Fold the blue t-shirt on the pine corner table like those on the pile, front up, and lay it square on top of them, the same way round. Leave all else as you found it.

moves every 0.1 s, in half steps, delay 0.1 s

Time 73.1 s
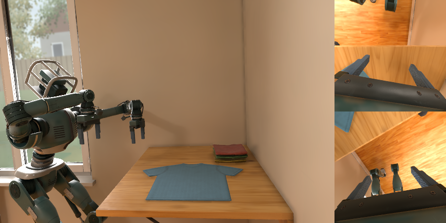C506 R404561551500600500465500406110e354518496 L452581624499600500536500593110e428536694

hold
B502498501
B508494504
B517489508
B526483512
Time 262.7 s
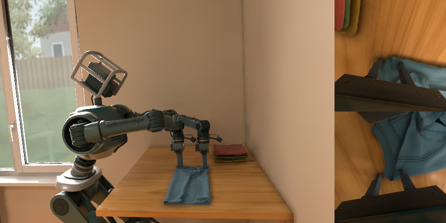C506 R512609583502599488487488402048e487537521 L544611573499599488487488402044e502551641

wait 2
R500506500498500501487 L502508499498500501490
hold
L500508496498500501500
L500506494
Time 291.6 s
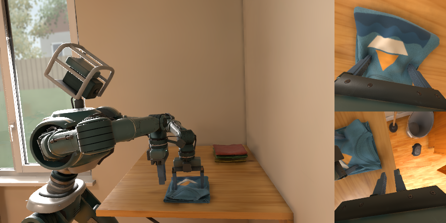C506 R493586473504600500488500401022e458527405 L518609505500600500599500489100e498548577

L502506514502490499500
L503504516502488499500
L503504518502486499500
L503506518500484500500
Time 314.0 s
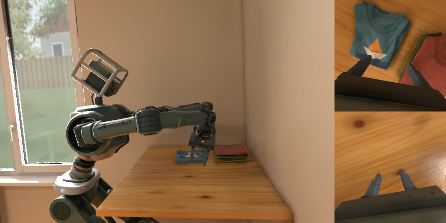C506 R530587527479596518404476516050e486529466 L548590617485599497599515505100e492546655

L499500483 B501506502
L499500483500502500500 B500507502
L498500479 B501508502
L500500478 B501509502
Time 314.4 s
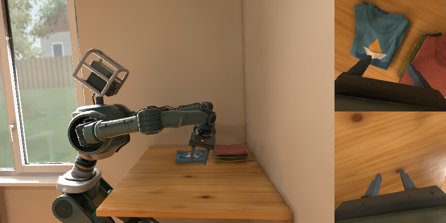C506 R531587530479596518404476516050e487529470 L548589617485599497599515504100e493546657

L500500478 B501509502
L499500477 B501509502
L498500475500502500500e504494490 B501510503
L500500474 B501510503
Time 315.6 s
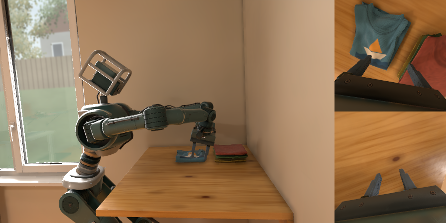C506 R534587546479596517404476513050e491529484 L548589617485599497599515505100e497546662

L498500475 B501510503
L499500477 B500509502
L498500479499502498500 B501509502
L500500478 B501508502
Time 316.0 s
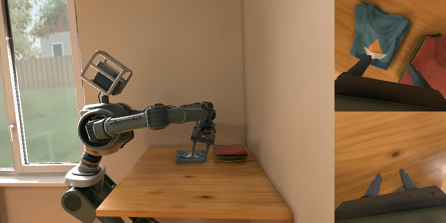C506 R534587551479596517404476513050e492529489 L548589617485599497599515505100e498546663

L500500480 B501508502
L499500483 B501507502
L498500486 B501506502
L501500487 B500505502
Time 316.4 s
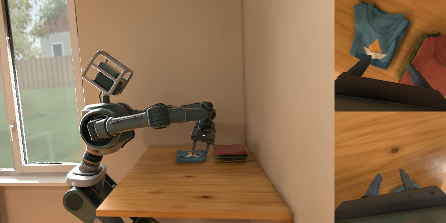C506 R535587555478596517404476512050e493529493 L549589617485599497599515505100e499546665

L499500487 B500504501
L499500492 B500503501
L500500494 B501502501
B500502500
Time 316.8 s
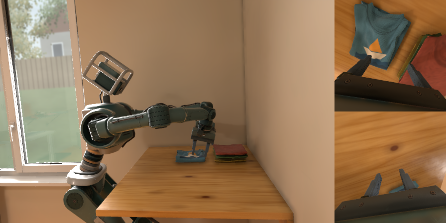C506 R535587557478596517404476512050e494529495 L548590617485599497599515505100e499546666

hold
L500500500
hold
hold
hold
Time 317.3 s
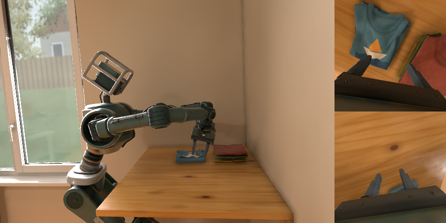C506 R535587557478596517404476512050e493529495 L548589617485599497599515505100e499546666

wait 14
R501500508 L500500504500502500460
R503500516 L499500509500502500460
R504500524 L500500515498502501460
R504500531 L501500517499504503463
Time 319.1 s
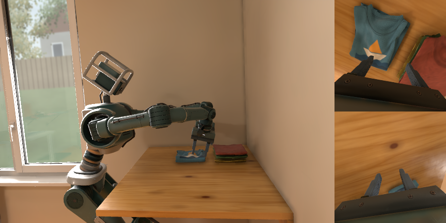C506 R536587560478596517404476512050e495529498 L548589619485599497599515504081e499547667

R504502535 L500502520499506503500
R506502539499498498500 L500502520501506502500
R507502543 L499502524501506502500
R509502546 L500502526499506503500
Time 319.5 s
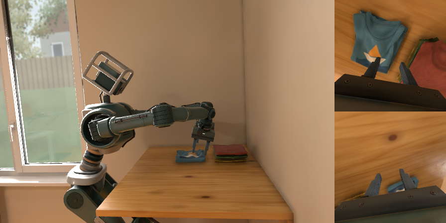C506 R537587567479596517403477511050e496530502 L548590622484599497599516500053e498547668

R508504549 L500504526499506503500
R508504551 L499504524499508503500
R508506551 L499504524499508503500
R508506551501498497500 L499506524499508503500
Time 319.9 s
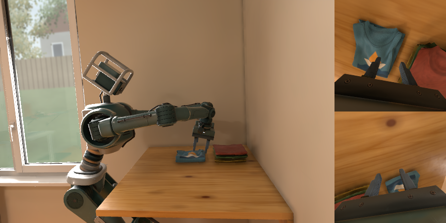C506 R538588578479596516403477511050e499530512 L548590628482598497598518494053e497547671

R508506551 L499506522499506503500
R509506548 L500506520499506503500
R509508546 L499510518
R508510544 L499514518501504502500
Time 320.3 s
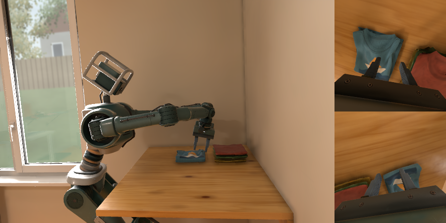C506 R540590588479596517403477510050e501532522 L548592632480598497597520490053e496548673

R507514543 L498518516
R507518538499498498500 L499520513499502503500
R508524534 L500520511499502503500
R506526530500500500500 L502520510
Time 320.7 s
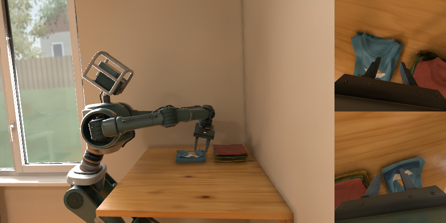C506 R542593597480597516403478509050e502535532 L548596635478598497597521488053e495549675

R504524524 L501518508501502502500
R504522520 L499516507
R505518517 L500514504500502500500
R504514514 L500512504
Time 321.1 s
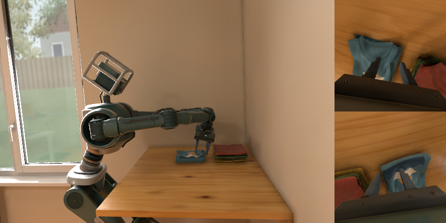C506 R543598602479596516403478509050e502538539 L548599637477597498597522487053e495551675

R501508508
hold
R500500500
hold
hold
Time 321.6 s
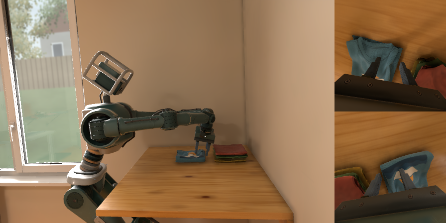C506 R543599604479596516403478509050e501540542 L548600638477597498597522486053e495552675

R501504497499500498500 L501504497
R501510497 L500508496499500498500
R501512497498500496500 L500512494
R499512498 L500510494499500498500
R501510497498500496500 L500510494499500498500
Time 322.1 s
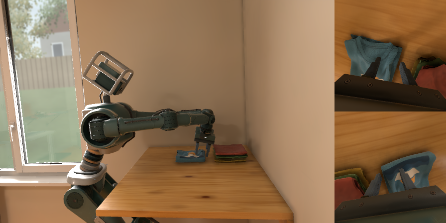C506 R543601603481597516403479509050e501540541 L548602637478598498597521486053e495553675

R501512497 L500510496500500496500
R500512500499500498500 L501512497
R500512500498502496500 L501512497499500498500
R501512497 L501512497499500498500
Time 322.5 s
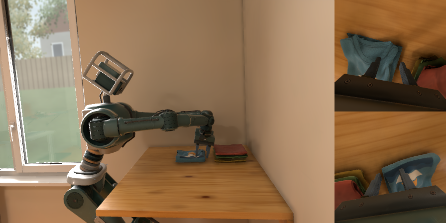C506 R543603603483597515402481510050e501541540 L548604636480598498597519486053e494554676

R501510497499500498500 L501512497
R500512500 L500512500499500498500
R500512500 L500512500
R500512500 L500512500
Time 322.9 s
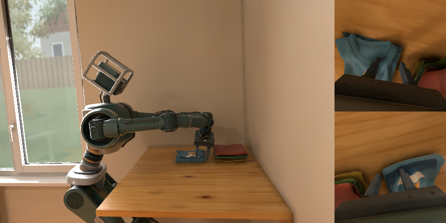C506 R543606603484598514402483510050e502542540 L548607635481598497597518486053e494555676

R500512500 L500512500e502498499
R500512500 L500512500
R500510500 L500510500
R500512500 L500512500
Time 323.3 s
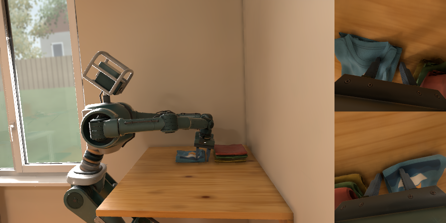C506 R543608603484598514402483510050e502543540 L548609635482598497597518486053e494555676

R500500500 L500498500
hold
hold
hold
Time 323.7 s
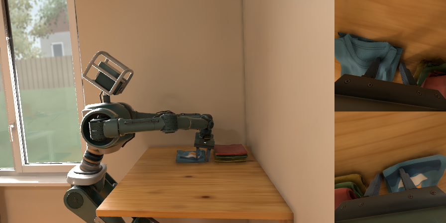C506 R543608603484598514402483510050e502543540 L548610635482598497597518486053e494556676

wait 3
R500504500 L500504500
R501506502 L500506500
R501508502 L500508500
L500508500
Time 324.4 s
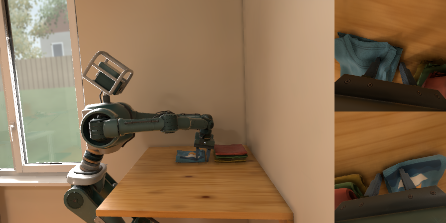C506 R543609603484598514402483510050e501543540 L548610635482598497597518486053e494556676

L500510500
hold
hold
R499508503
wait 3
R499508503499500503490 L500510500502500504488
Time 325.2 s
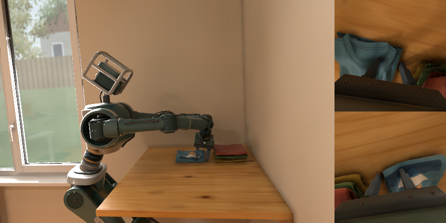C506 R543609603485598514402483511050e501543540 L548610635483598497598517486052e494556676

R501508502501498508500 L500510500501500508500
R499508503503498512500 L498508501501500513500
R494508502
hold
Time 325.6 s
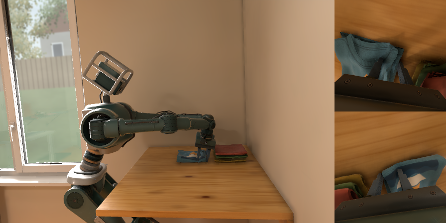C506 R544608603481597515403479510040e501544543 L549610635479598498597521487041e495556674

hold
R494508502500498504490 L494510502500500506490
R491508504501498513490 L491508504501500513490
R488508503501498517500 L491508504503500516500
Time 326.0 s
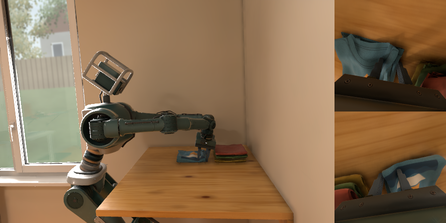C506 R544609603480597514403478510033e501545543 L549610635477597498597522487033e495556673

R488506503501498513497 L493508503501500513497
L493508503
hold
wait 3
R494508502500498504490 L494508502502500504490
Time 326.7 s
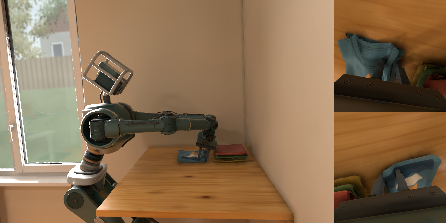C506 R543608603474596515404473509029e500546547 L548610635472596498595528486029e496555670

R495508504500498506500
R495506504503500507500 L494508500502500506500
hold
hold
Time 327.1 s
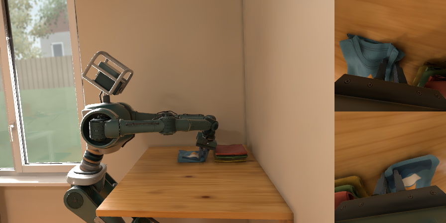C506 R543608603471595515405470509020e499548549 L547610636470595499595530487020e497556669

R497506503500498500497
R497506503500498500509
hold
R502500499500500500500 L500500500500500500500
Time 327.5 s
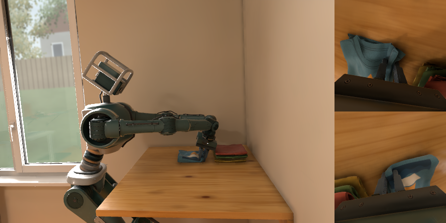C506 R543609603471595515405470508018e499547549 L547610636470595500595530487020e497555669

hold
hold
hold
R500502500
R500502500500500500490 L500502500500500500490
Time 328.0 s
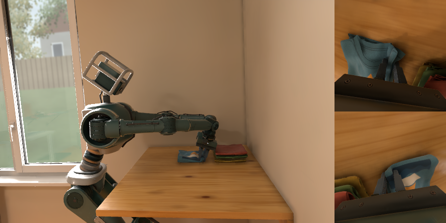C506 R543608603471595515405470508019e499547549 L547610636470595500595530487019e497555669

R500504500500500500490 L500504500500500500490
R500504500500500500490 L500506500500500500492
R501506502500500500494 L500508500500500500495
R501508502500500500494 L500508500500500500495
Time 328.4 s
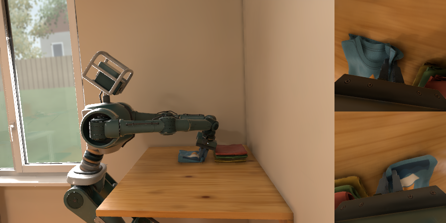C506 R543608603471594515405470508010e499547549 L547610636470595500595530487009e497555669

R500508500500500500495
R500508500500500500495
hold
L501508502
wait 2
R502504499499500498500 L501504502
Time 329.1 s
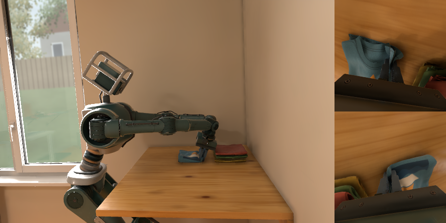C506 R543608603471594516405469508009e499548549 L547610636470595500595530487008e497556669

R502498499498500496500 L503498501499500498500
R504492500500502496500 L504490500498500496500
R506484500500502496500 L504484500500500494500
R507478497500500494500 L506478500500500494500
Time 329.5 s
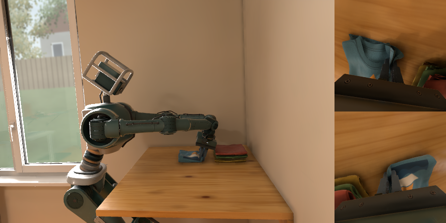C506 R543607603473595516405471509008e500546547 L548609636471596499595529487008e497555670

R507476497501500493500 L506474500498500494500
R510474498501502491500 L508472499498500494500
R510472498501502491500 L510472498500500494500
R512472497501500493500 L514472496501500493500
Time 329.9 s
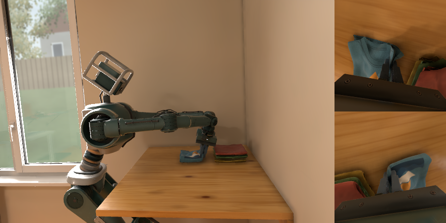C506 R545602603478596516403476509008e501543544 L549604635475597498596524487008e496553672

R516474496501500493500 L516474496501500491500
R517476495501502493500 L518476497501500491500
R517476495503502492500 L517478499500500494500
R516480496501500493500 L516480497500500494500
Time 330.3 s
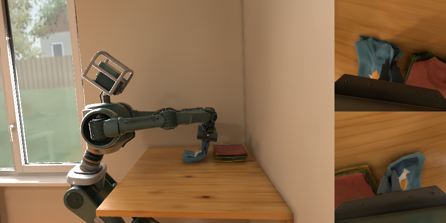C506 R548596602484597517402482510008e501538541 L553598635481598498597518487008e497550671

R516484497501500493500 L516484497500500494500
R513488499 L514486496500500496500
R509492496500500496500 L510490498501500497500
R506496498 L504496498501500497500
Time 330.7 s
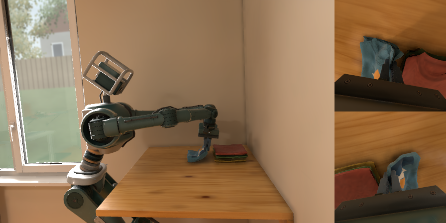C506 R551593601488598518402486510008e501537541 L555595634485599498598515487008e498548670

hold
hold
hold
hold
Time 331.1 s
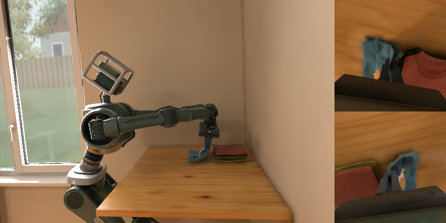C506 R551592601489598518401487510008e501537541 L556594634486599498598514487008e498548670

R504496498499502498500 L504498500499500498500
R510494498500502496500 L511494500500500496500
R514490496500502494500 L514490498500500494500
R517490495500502494500 L516490497501500493500
R520488496501502491500 L516488497501500491500
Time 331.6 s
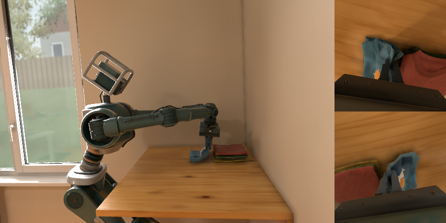C506 R553591600492598518401489511008e501536541 L558593634488599498598511487008e498547669

R523488497501502491500 L518488497501500491500
R522486495500502489500 L521486498500500489500
R524488494500502489500 L523488497500500489500
R526488494499502487500 L524488496499500487500
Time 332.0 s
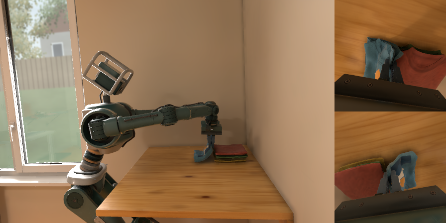C506 R557589600498598518401496512008e501534541 L562590633495600498599505487008e498546668

R526490495499502487500 L526490495499500487500
R526492495499502487500 L527492497499498487500
R528494495499502487500 L527494497501498487500
R528496495501504487500 L526494495501500487500
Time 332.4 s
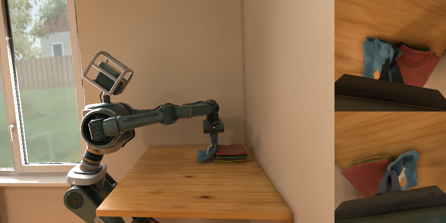C506 R564587599508598518401506514008e501533542 L568588632504600498599495488008e499544666

R528496495501504487500 L524494496501500487500
R526498494501502487500 L526496495501500487500
R524498494499502487500 L525496498501500487500
R524498494499502487500 L525498498502500488500e501492497
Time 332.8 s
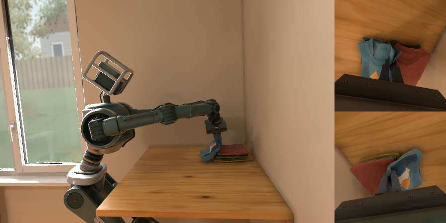C506 R569586598516597518402514516008e501533541 L572587631513599498598487488008e499544665

R522498495500502489500 L523498497500500489500
R522498495500504489500 L521498498500500489500
R520498496500504489500 L519498499500500489500
R516498497501502491500 L518500497501500491500
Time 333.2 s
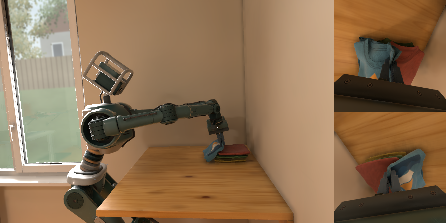C506 R573586597524595518404521518008e501533541 L577587630520598498597479488008e499543665

R514498496501502493500 L516500497501500493500
R514500496500502494500 L513500499501500493500
R510500498500500494500 L511498500500500494500
L507500501500500496500
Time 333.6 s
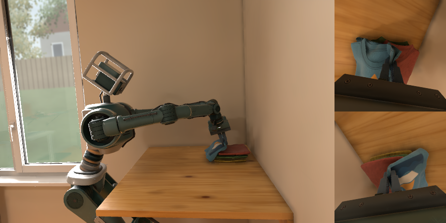C506 R577586596530594517406527519008e501533540 L581587630526596498596474487008e500543664

hold
hold
hold
hold
R502496499 L500496500
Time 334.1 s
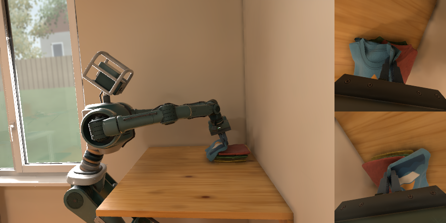C506 R577586596531593518406528519008e501533540 L581587630528596498595472488008e500543664

R502492499 L500492500
R500488500 L501488502
R500486500 L501486502
R502484499502502499500 L503482501
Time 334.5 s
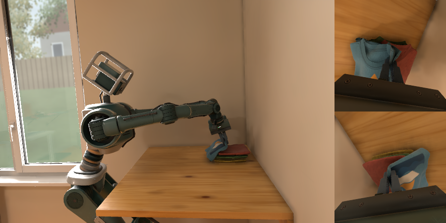C506 R577584596531593518406528519008e501532540 L581585630527596498595473488008e500543664

R502482499 L503480501
R504480498501500497500 L503480501
R504478500501500497500 L503480501501500497500
R506480500501502497500 L504480500
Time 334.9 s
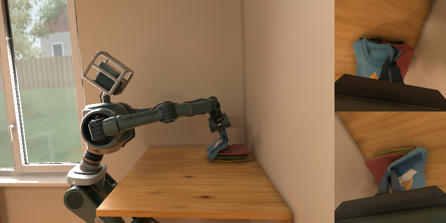C506 R577581597532593519406528519008e501531540 L582581630528596498595472487008e500541663

R506482500501502497500 L507482501501500497500
R506484500500500496500 L509484501502500495500
R506484500500500496500 L509486501
R506488500 L507488501
